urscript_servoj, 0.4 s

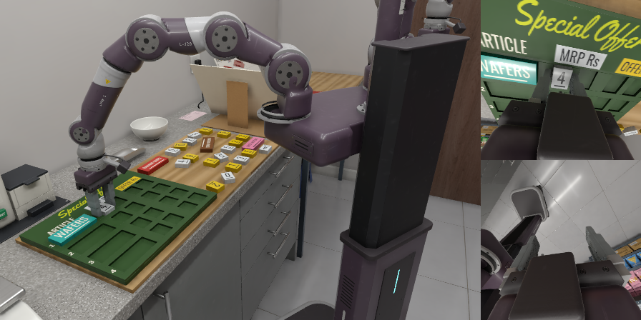R joints 82 -8 15 129 0 44 -82, 96 -430 1223, 0 0 -100, 0 -100 0, 94. L joints 61 60 17 69 1 34 -31, 291 608 952, 0 -1 -100, 52 -86 1, 40. Torso joints 882. Base. Camera -610 730 1493, 76 -47 -44, -53 -85 -2
servoj([1.4298, -0.1397, 0.2573, 2.2500, 0.0056, 0.7737, -1.4289]) # right
rq_move(0) # right
servoj([1.0694, 1.0543, 0.3043, 1.1978, 0.0090, 0.5883, -0.5349]) # left
rq_move(147) # left
set_torso([0.882])
set_base([0.000, 0.000, 0.0000])

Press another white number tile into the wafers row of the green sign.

servoj([1.0644, 0.9872, 0.3035, 1.2404, 0.0118, 0.6137, -0.5232]) # left
set_base([0.000, 0.000, -0.0001])
